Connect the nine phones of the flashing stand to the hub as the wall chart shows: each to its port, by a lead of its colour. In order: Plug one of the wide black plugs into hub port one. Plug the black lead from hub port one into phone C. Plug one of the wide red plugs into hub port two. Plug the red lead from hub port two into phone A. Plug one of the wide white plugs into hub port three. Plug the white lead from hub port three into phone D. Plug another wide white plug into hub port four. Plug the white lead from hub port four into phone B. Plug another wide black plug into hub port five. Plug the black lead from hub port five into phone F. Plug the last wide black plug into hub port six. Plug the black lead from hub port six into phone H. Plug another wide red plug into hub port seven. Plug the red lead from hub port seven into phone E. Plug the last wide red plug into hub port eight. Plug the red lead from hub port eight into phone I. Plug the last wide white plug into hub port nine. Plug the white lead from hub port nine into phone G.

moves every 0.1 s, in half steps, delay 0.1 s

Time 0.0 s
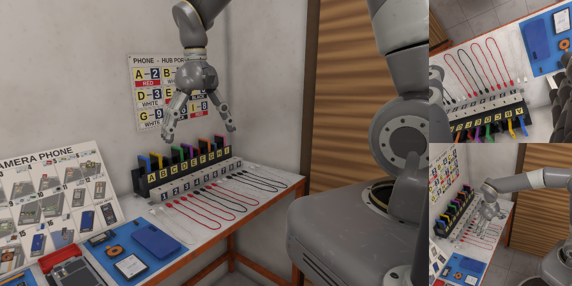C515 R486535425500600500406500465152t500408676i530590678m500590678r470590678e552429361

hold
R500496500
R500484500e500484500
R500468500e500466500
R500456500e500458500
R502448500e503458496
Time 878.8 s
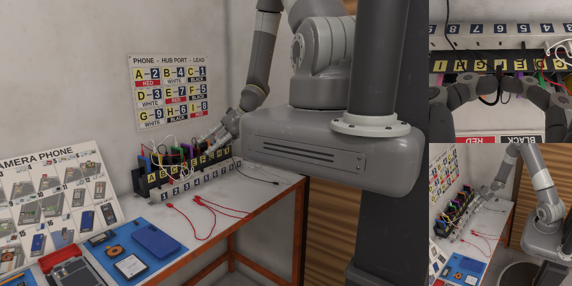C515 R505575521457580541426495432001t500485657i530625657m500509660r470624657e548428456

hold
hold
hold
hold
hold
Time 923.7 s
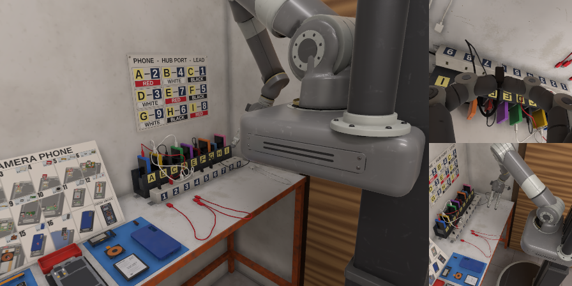C515 R530572518464592516460500409005t500483657i530626656m500512659r470626656e514437453

R450472572503498507500
R451472571505498508500
R452472569505498508500
R458474561504498505500
R465478551504498505500
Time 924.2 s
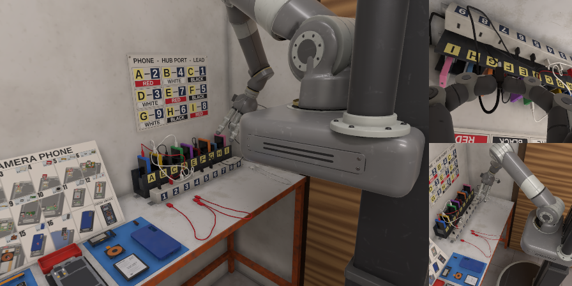C515 R516564538458589517462500408005t500483657i530626656m500512659r470626656e515440456

R473484537
R484492523
R492496509501500503500
hold
R500498500502500501500
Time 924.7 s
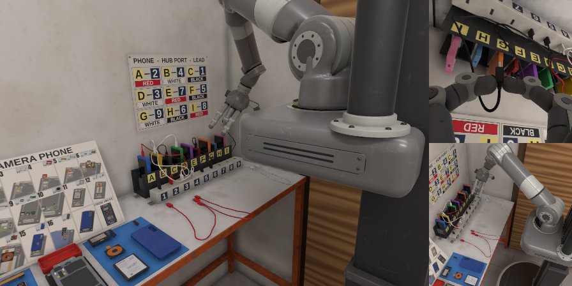C515 R509561548456588518463500407005t500483657i530626656m500512659r470626656e515443458

hold
R500500500
R499500502500498500500
R494502510500494500500
R486506524502488501500
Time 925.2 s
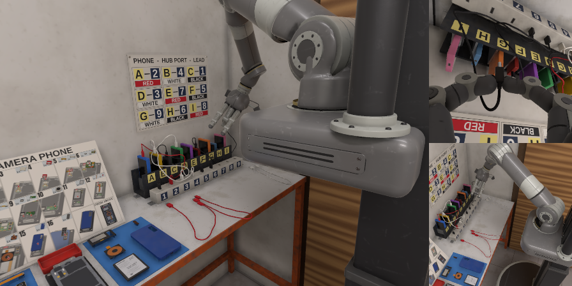C515 R509560548455588518463501407005t500483657i530626656m500512659r470626656e515443458

R473510542502480501500
R463514555501474503500
R460516562502472504500
R461518561504472505500
R465520551504478505500
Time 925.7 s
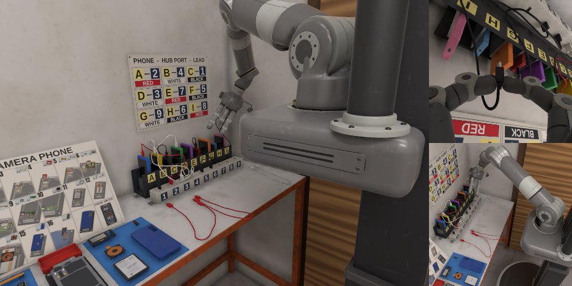C515 R501563560451587509483501402005t500483657i530626656m500512659r470626656e520457467

R466526540503486502500
R473532530503494502500
R479536520
R487536513
R493532508
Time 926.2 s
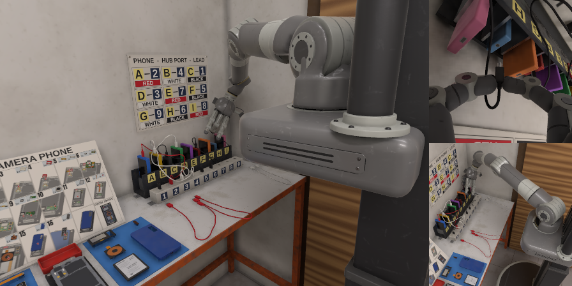C515 R493571570449586505495502400005t500483657i530626656m500512659r470626656e525477474

R495526504
R499518502500500500500
hold
R500502500
hold
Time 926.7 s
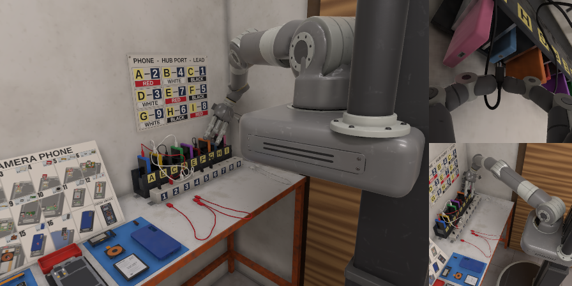C515 R492577571449586505495503400005t500483657i530626656m500512659r470626656e527483476

hold
R500502500
R500504500
R500506500
R498508499
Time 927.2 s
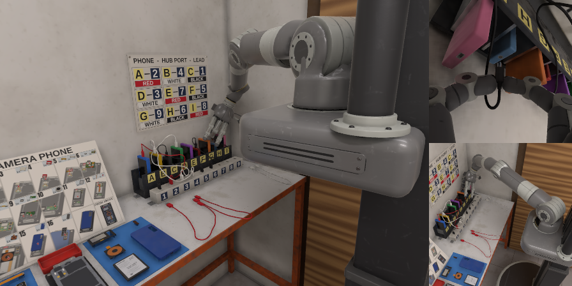C515 R492578571449586505495503400005t500483657i530626656m500512659r470626656e526483476

R498508499
R500506500
hold
R500500500
hold
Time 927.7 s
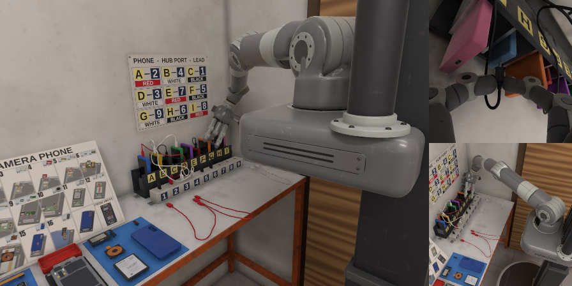C515 R492580571449586505495503400005t500483657i530626656m500512659r470626656e527485476

hold
R500500500
hold
R500502500
hold
hold
R500500500
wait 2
R500502500
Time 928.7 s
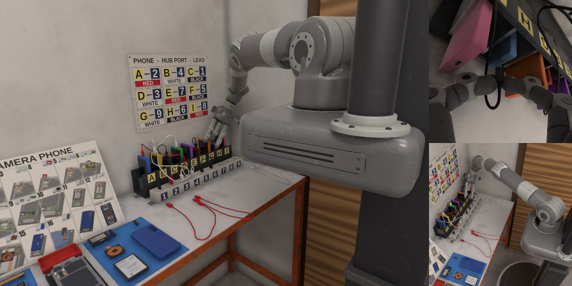C515 R491580571449586505495503400005t500483657i530626656m500512659r470626656e527485476

hold
hold
R500502500
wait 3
R500502500
hold
R500502500
hold
hold
R502506501
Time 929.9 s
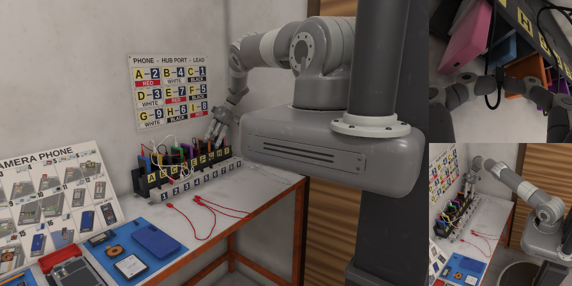C515 R491581571449586505495503400005t500483657i530626656m500512659r470626656e527485476

R502508501
R503510499
R503512499
R503512499
R502514501
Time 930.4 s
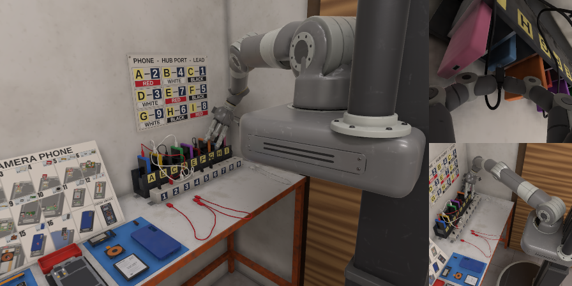C515 R492582571449586505495503400005t500483657i530626656m500512659r470626656e527486476

hold
hold
R503514499
R501516498
R500518500
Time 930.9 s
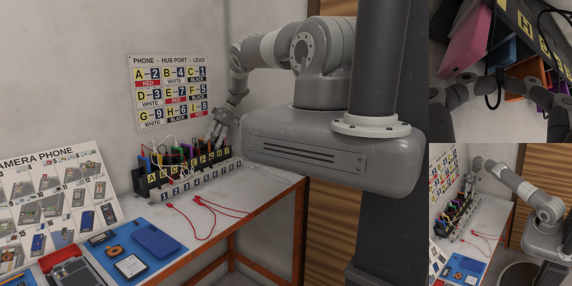C515 R492582571449586505495503400005t500483656i530626656m500512659r470626656e527486476

R500520500
hold
hold
R503516499
hold
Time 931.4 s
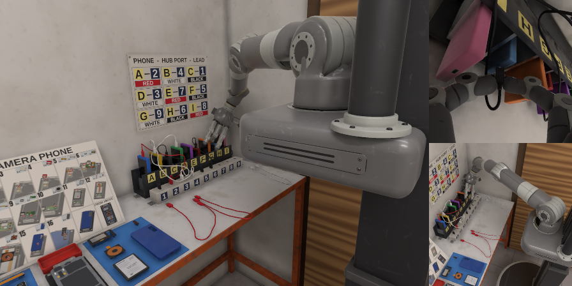C515 R491583571449586506495504400005t500484656i530626656m500512659r470626656e527487476

hold
R501516498498500499500
R501518498499500497500
R501518498501500498500
R503516499501500498500
R503516499
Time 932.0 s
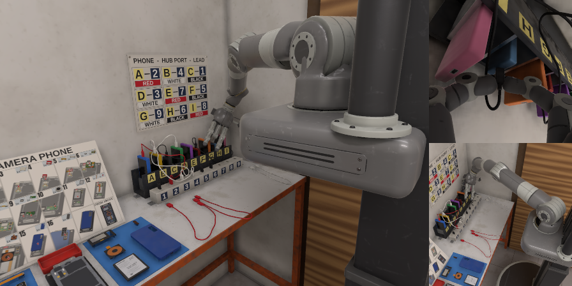C515 R491583571450586507496506400005t500483656i530626656m500512659r470626656e525485475

hold
hold
R503518499
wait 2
R503510499t500495502i500499501m500507502r500499501
R503502499t500494502m500509502
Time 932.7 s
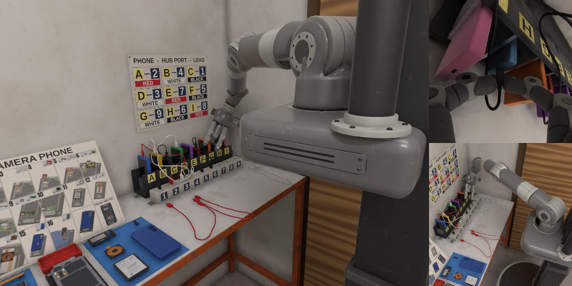C515 R491583571451587507496506400005t500483656i530626656m500512659r470626656e525485475

R501500498t500494502m500510502
Rt500494502m500506501
Rm500500501
Rm500498500
Rt500497502m500497500
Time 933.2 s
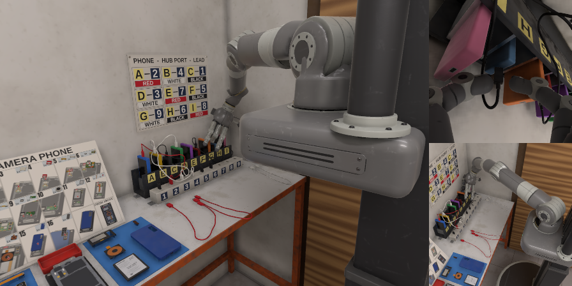C515 R491583570451587507496506400019t500479657i530625656m500521661r470625657e524484475

hold
Rt500497502m500500499
R503498502
R504490500m500501500
R509478493497504501500
R514468485497508501500t500499500
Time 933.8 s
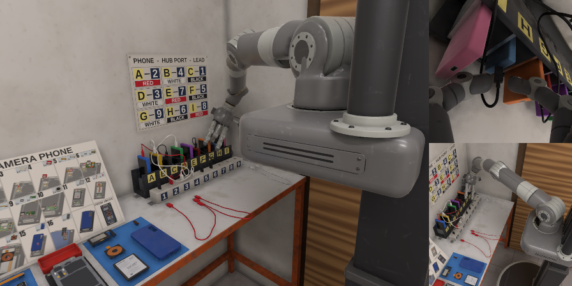C515 R492582571451587507496506400019t500477659i530625656m500519660r470625657e524483475

R521460477499514502500t500502499
R525458473499520502500
R525462471497526501500
R524468472497530501500t500502499
R520480479497532501500
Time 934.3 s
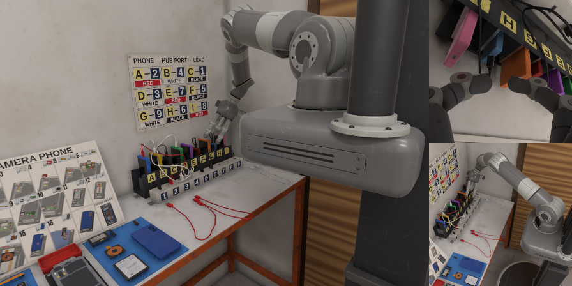C515 R498572565451586514479504402019t500477659i530625656m500520660r470625657e519464469

R517492487496534502500
R515498490496534502500
R511498493498532503500
R509498493499526502500
R505498496499516502500
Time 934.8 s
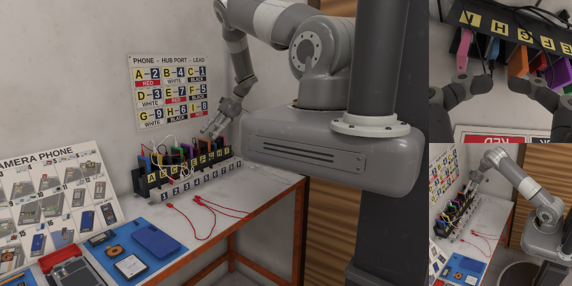C515 R502569561455585527449501414018t500478658i530625656m500520660r470625657e514454463

R502500497500508500500
hold
hold
hold
hold
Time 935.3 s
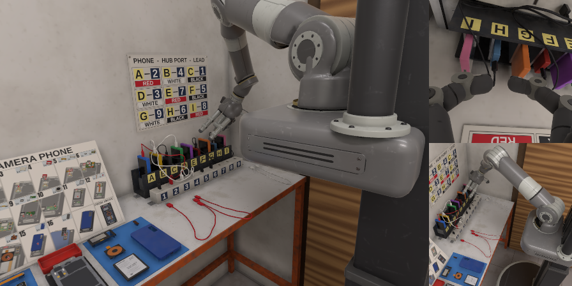C515 R503569560458585531442501418018t500478658i530625656m500520660r470625657e513452462

hold
R499500502
hold
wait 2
R503496490498502499500t500496500m500504500
R510494480498506499500t500495500
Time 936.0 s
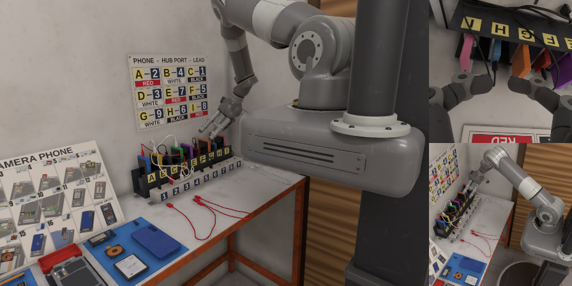C515 R503569560458585531442500419018t500478658i530625656m500520660r470625657e513452462

R519490465497512498500m500504500
R527488451496516495500
R534484439494520494500
R536482428492522493500e474452454
R533484422491524492500
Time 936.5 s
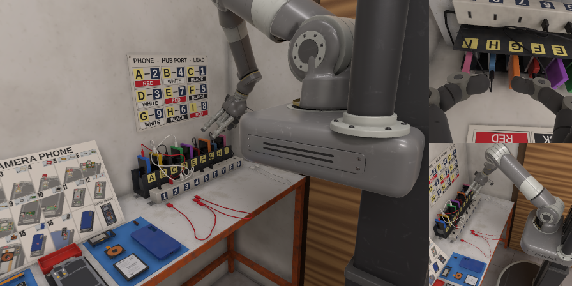C515 R511565548465588533431500428027t500474658i530625656m500524660r470625657e510442455

R524488417489524491500
R515492413487526490500
R507494411486528492500
R499498408485528491500
R495502408485526491500
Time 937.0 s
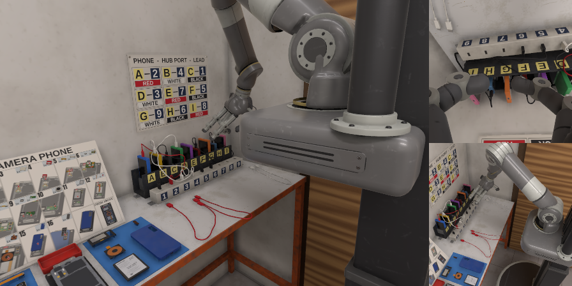C515 R516563524480593531415499448027t500474658i530625656m500524660r470625657e503430439

R495502420486524492500
R496500432488520493500
R497500451490514494500
R497502470494510494500
R499502486
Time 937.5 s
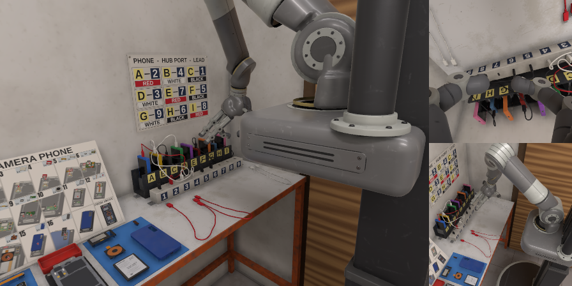C515 R515563505491597524406500465027t500474658i530625656m500524660r470625657e496425426

hold
hold
R499500502
hold
R498500499499500502500
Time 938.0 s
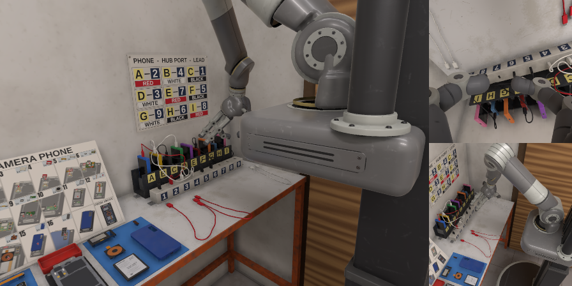C515 R515563504492597524406501466027t500474658i530625656m500524660r470625657e495425424

R496500500501502503500
R491502499500506504500e497504498
R485504498500508507500e495504497
R480506498502512508500e498500499
R476506497501514510500e502498501
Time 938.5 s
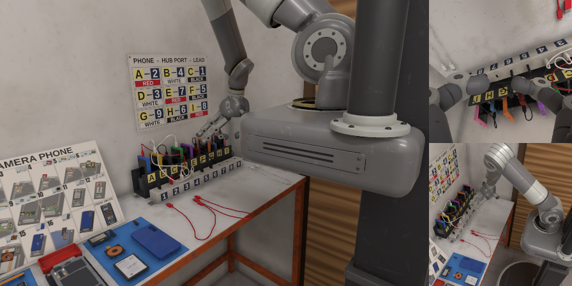C515 R512564504489596524404497471027t500474658i530625656m500524660r470625657e494425424

R472506497500516512500e503498499
R467506497501518514500e503498499
R464506494501522517500e503496499
R462506493500526519500e503496499
R460506492499528521500e503498499
